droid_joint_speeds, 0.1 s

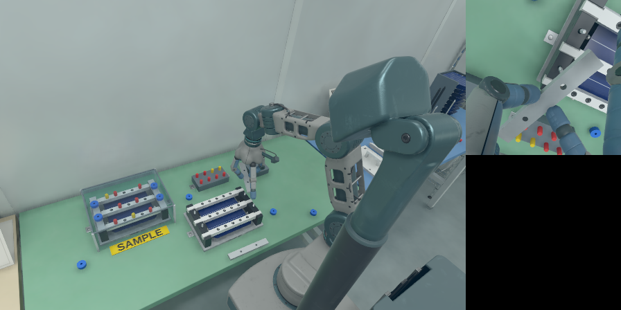R joints 81 -93 20 96 1 63 -58, 478 -82 143, 2 0 -100, 35 94 0, 17, tips 0 -18 157, 109 0 150, 0 18 157, -99 0 155. Torso joints 551. Base. Camera -150 453 921, 62 -45 -64, -52 -85 10

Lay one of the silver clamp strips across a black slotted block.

[0.12, -0.37, -0.22, 0.56, 0.06, -0.32, -0.65, 0.98, 0.000, 0.000, 0.000, 0.000, 0.000, 0.000, 0.000, 0.000, 0.000, 0.000, 0.000, 0.000, -0.001, 0.000, 0.000, 0.00]
